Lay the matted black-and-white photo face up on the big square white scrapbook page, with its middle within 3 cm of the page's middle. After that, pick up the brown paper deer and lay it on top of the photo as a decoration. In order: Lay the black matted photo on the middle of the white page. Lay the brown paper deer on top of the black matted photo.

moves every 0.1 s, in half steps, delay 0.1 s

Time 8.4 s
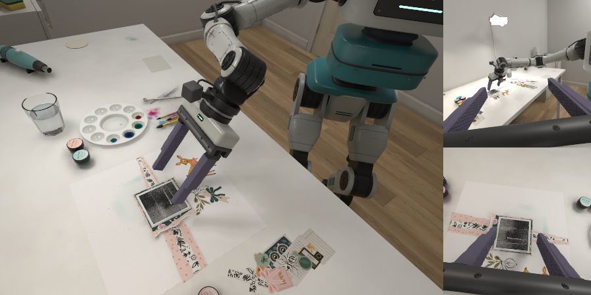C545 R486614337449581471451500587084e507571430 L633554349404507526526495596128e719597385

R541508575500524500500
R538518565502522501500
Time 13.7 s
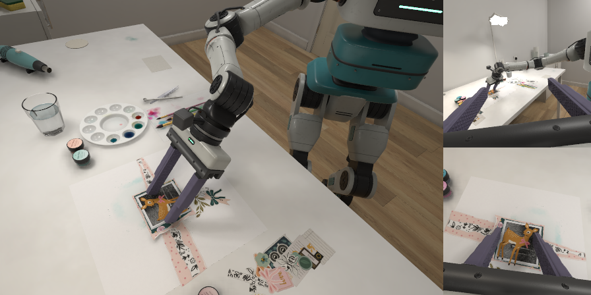C545 R481623325453581465441500581068e511574424 L633554349404507526526495596128e719597385

hold
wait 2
R502484501
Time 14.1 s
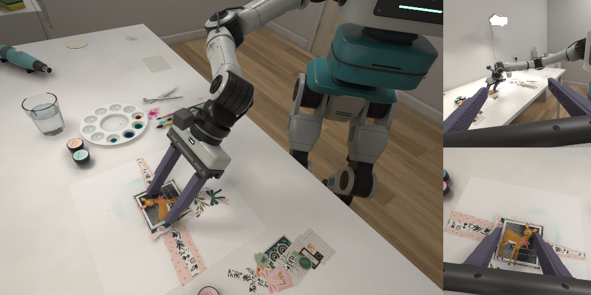C545 R481623325453581465441500581068e511574424 L633554349404507526526495596128e719597385

R502466504500500500533
R508448510
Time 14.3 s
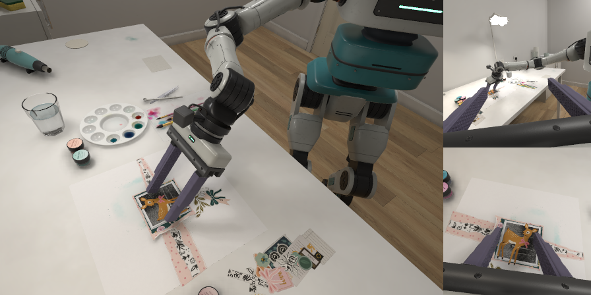C545 R481620326452581465441500581068e510572424 L633554349404507526526495596128e719597385

R512438518500500500540
R520428531500500500540
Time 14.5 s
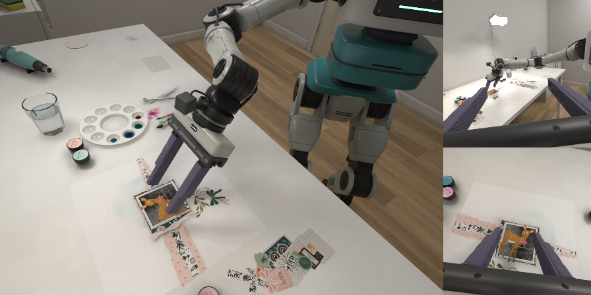C545 R482613328452581465441500581074e509570425 L633554349404507526526495596128e719597385

R529424542500500500540
R532432549501500498532
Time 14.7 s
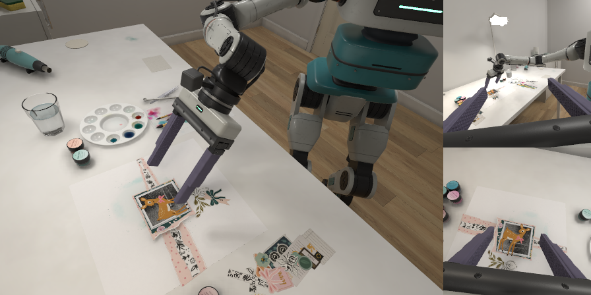C545 R486604332452580464440500580114e506568428 L633554349404507526526495596128e719597385

R530442548
R526456540
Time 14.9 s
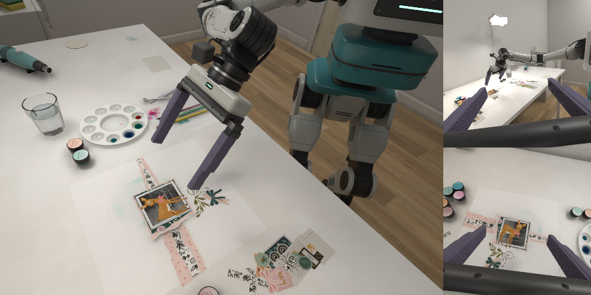C545 R489598337453581464440501580128e504566431 L633554349404507526526495596128e719597385

R522470532
R512486518
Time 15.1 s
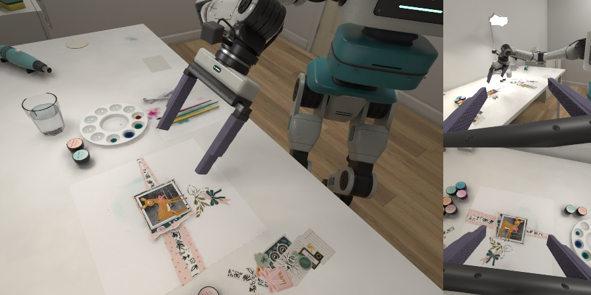C545 R492594341453581464440501580128e503565433 L633554349404507526526495596128e719597385

R503496507
hold
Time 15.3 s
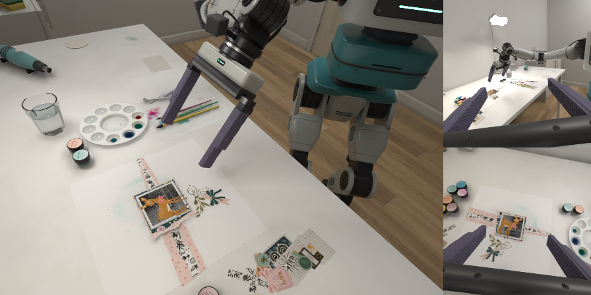C545 R492593342453581465441500580128e503564433 L633554349404507526526495596128e719597385

hold
hold
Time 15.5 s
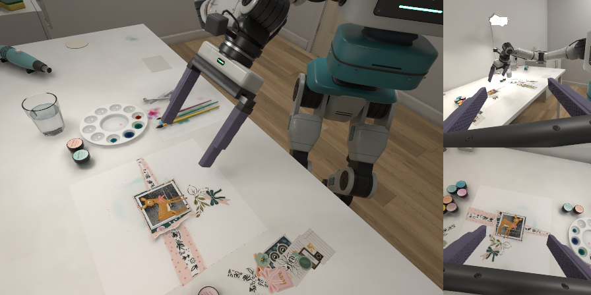C545 R492593342453581465441500581128e503564433 L633554349404507526526495596128e719597385

hold
hold
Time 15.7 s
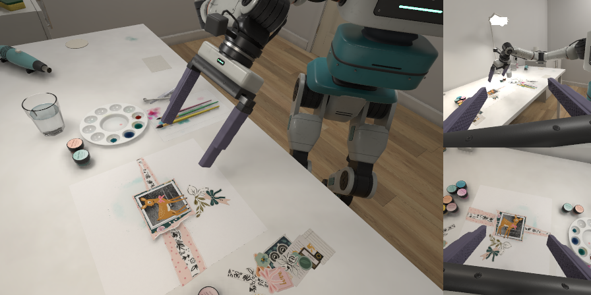C545 R492593342453581465441500580128e503564433 L633554349404507526526495596128e719597385

hold
hold
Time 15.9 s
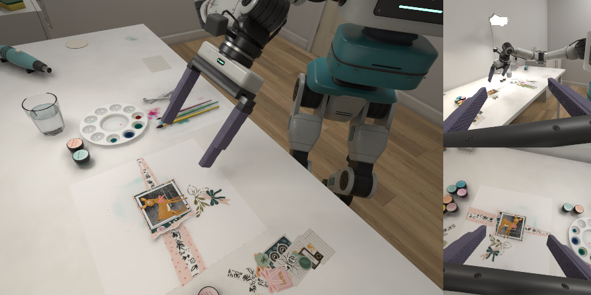C545 R492593342453581465441500580128e503564433 L633554349404507526526495596128e719597385

hold
hold
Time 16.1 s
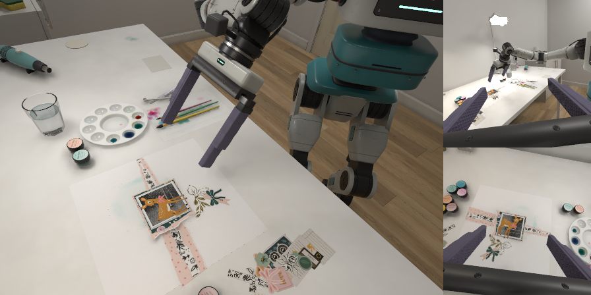C545 R492593342453581465441500580128e503564433 L633554349404507526526495596128e719597385

done
